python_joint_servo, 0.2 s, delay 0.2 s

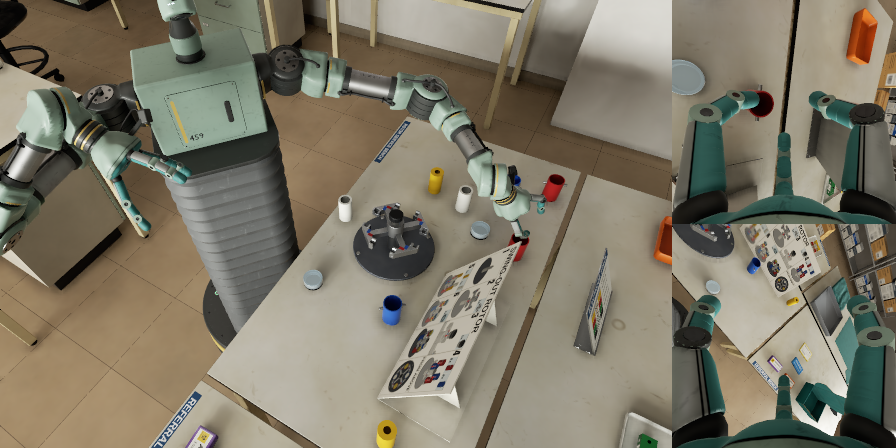R joints 82 43 -29 141 -124 113 -106, 385 -102 523, 48 61 -63, 87 -39 29, 142, tips 0 -82 147, 71 41 147, -71 41 147. L joints 58 69 -70 66 70 -87 -65, 467 740 171, 6 60 -80, 9 79 61, 64, tips 0 40 147, 35 -20 147, -35 -20 147. Torso joints 479. Base. Camera 1075 33 1159, -61 17 -78, 32 95 -4
right.servo_j([1.428, 0.747, -0.514, 2.464, -2.164, 1.975, -1.843])
right.gripper.move(0.142)
right.move_thumb(0.000, -0.082, 0.147)
right.move_index(0.071, 0.041, 0.147)
right.move_middle(-0.071, 0.041, 0.147)
left.servo_j([1.014, 1.198, -1.218, 1.147, 1.227, -1.513, -1.130])
left.gripper.move(0.064)
left.move_thumb(0.000, 0.040, 0.147)
left.move_index(0.035, -0.020, 0.147)
left.move_middle(-0.035, -0.020, 0.147)
torso.move(0.479)
base.move(0.000, 0.000, 0.000)

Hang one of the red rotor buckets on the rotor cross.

left.servo_j([1.002, 1.175, -1.219, 1.090, 1.194, -1.458, -1.158])
left.gripper.move(0.065)
